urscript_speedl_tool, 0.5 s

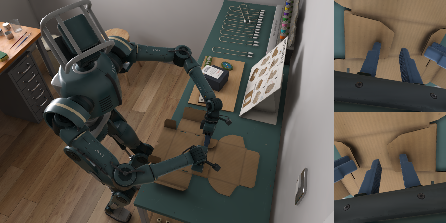R 104 1186 722, 16 90 41, -31 44 -84, 32. L 137 1186 822, -15 90 -42, -29 -44 -85, 32. Base. Camera 1220, -4 75 66, 100 5 0

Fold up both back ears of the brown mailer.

speedl(in_tool([-0.030, -0.046, -0.100, -0.28, -0.01, 0.00]), a=5) # right
rq_move(90) # right
speedl(in_tool([-0.027, 0.005, -0.125, 0.22, 0.04, -0.26]), a=5) # left
rq_move(220) # left
set_base([0.000, 0.000, 0.000])
